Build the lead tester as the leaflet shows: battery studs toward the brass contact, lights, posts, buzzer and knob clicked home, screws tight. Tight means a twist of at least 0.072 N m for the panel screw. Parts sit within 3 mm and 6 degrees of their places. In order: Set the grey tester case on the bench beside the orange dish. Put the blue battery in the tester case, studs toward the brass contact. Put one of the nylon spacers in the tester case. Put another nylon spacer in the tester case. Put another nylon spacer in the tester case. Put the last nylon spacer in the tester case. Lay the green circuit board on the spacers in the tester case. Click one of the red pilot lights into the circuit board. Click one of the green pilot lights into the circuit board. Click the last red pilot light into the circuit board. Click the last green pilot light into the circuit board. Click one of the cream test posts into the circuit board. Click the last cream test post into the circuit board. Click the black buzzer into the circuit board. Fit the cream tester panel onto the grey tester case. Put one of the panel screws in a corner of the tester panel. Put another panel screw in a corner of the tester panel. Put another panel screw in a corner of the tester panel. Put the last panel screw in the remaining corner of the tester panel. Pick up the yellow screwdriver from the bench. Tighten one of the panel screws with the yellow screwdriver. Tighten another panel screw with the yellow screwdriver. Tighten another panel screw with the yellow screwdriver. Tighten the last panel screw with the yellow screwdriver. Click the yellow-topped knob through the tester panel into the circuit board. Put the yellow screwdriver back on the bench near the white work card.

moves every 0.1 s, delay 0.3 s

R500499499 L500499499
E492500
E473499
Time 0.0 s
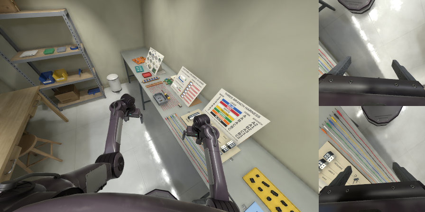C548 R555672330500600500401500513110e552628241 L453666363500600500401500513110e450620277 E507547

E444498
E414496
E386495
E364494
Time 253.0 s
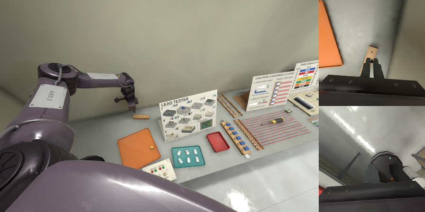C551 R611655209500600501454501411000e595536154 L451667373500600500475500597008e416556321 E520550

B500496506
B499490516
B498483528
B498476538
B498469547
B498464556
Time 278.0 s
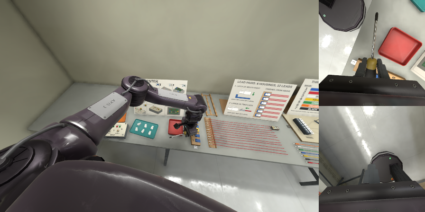C551 R610655210499600501454501411000e592537157 L542668326500600500475500597027e471569323 E520550

B509556535
B510560538
B510563539
B511564540
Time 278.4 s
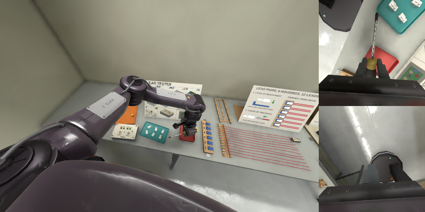C551 R610654210500600501454501411000e593536154 L542668327501600500475500597027e473569323 E520550

B510562539
B510559537
B509554534
B508547530
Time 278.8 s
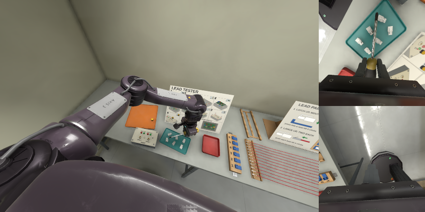C551 R611655209500600501454501411000e593536154 L542668326501600500475500597027e474569322 E520550

B507539525
B506529518
B504518511
B501507505
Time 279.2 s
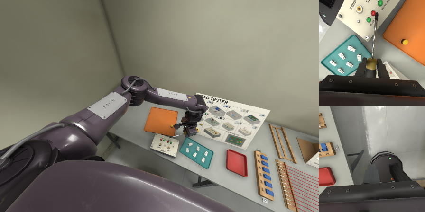C551 R611654208500600501454501411000e595536153 L543668325501600500475501597027e476568321 E520550

hold
hold
hold
hold
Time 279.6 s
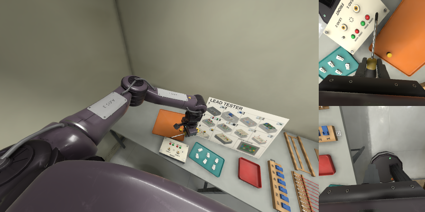C552 R612654208500600500454501411000e596536153 L544668325501600499475501597027e476568321 E520550

hold
hold
hold
hold
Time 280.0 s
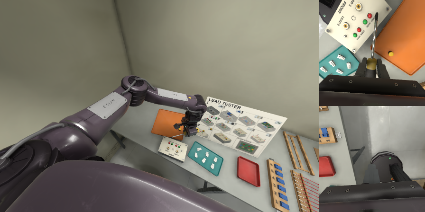C551 R611655209500600501454501411000e593536154 L542668326500600500475500597027e474569322 E520550

R496500503500500500540 L499498496500501498500
R492499508500500500540 L497496492500503495500
R486498516500499500540 L495493486500506492500
R479498523500499500540 L495489480499509488500
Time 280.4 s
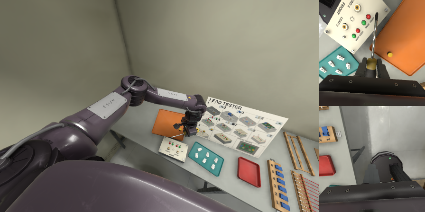C551 R611655209500600501454501411000e594536154 L543668326501600500475500597027e475569322 E520550

R473499530500498500531 L494486471499512483500
R469500536500498500500e534520527 L493484464499515479500
R467500539500498500500e539526537 L492481460498516477500
R467499539499498500500e541526548 L492479458498517476500
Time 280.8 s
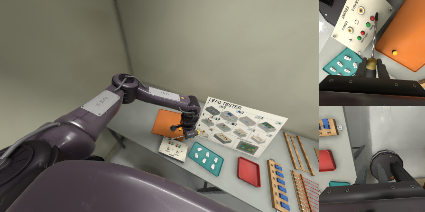C551 R604654218500600501456501410039e602540159 L541664318516599498487504599027e458568326 E520550

R467499539499498500500e539527558 L492479458499517477500
R468498540500498500500 L492480461499516478500
R468494538501498502500 L493484467498513481500
R468489536502498505500 L493487474499510485500e474503491
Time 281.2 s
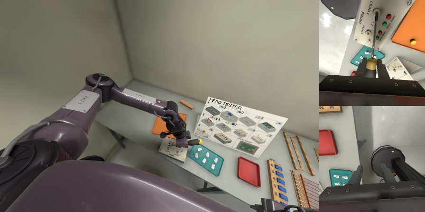C551 R592655233500600500458500409049e616548173 L539657303544589490510506599027e440570327 E520550

R471485531504499510500 L495491481500507490500
R473482527506499515500 L497493489500504494500
R474478525507499517500
R475476525507499518500 L499499497
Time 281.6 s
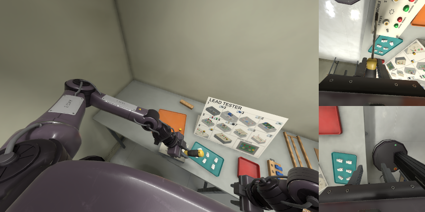C551 R578652250496600502461500408049e627557197 L536650288564574478531501595027e423572322 E520550

R476475526507499518500
R476474526507498517500
R476474525507499517500
R476475523507499516500
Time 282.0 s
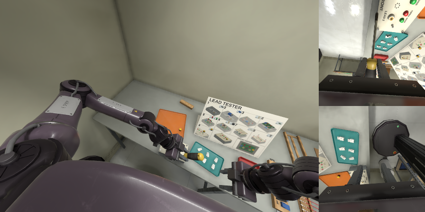C551 R567643263472595511462499407049e627556197 L535648285567570476534500594027e421572321 E520550

R480479519506499514500
R484483515505499511500
R489488510503500508500
R492493506502500505500
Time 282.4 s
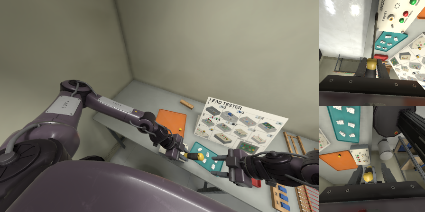C551 R556632274449584519465500406049e627556197 L536648285567570476534500594027e421572321 E520550

R496497502
R498498500
R499499499
hold
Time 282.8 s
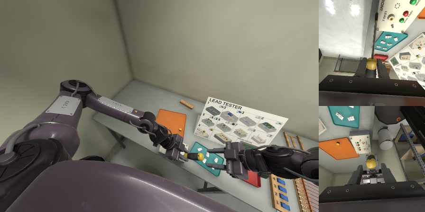C551 R551626279439576523465500406049e627556198 L535648285567570476534500594027e421572321 E520550

hold
hold
R497502500
R494506501
R489512503
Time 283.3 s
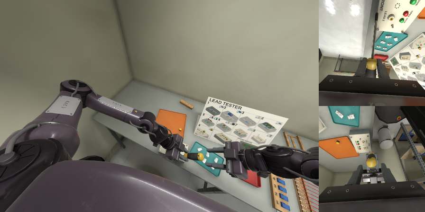C551 R551626279438575523465500406049e627556198 L535648285567570476534500594027e421572321 E520550

R485516505
R483519506e503507524
R482520505
R483519505
